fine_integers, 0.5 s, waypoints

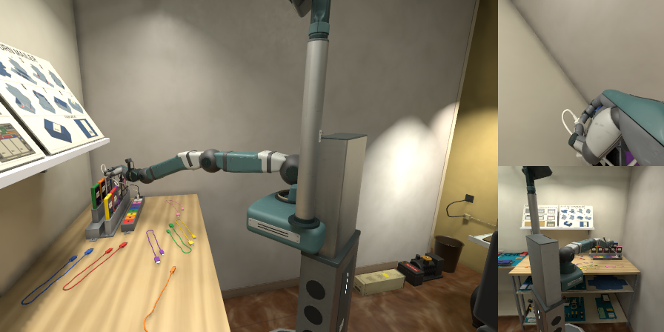R 927 294 209, 59 80 -14, 81 -58 8, 0, tips 21 38 104, 19 58 108, 7 45 63. Base. Camera -321 791 501, 59 -78 -20, -80 -60 3
92724,29440,20851,-17808,-9933,-16072,0,2084,3806,10432,1853,5789,10775,665,4493,6288,0,0,0

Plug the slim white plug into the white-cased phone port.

92647,29483,20640,-17813,-9905,-16051,0,1972,5173,9723,2201,4194,9776,663,4506,6317,-11,0,2
